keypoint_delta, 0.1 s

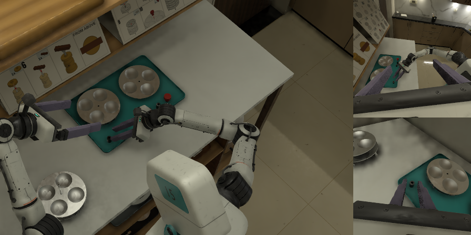R -82 1637 919, -72 70 4, 6 1 100, 33. L -160 1187 721, 69 50 52, 69 -27 -67, 128. Base. Camera 2466, 8 85 52, 100 -10 0

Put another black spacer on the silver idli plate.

R498507500500499502500499501 L500500500
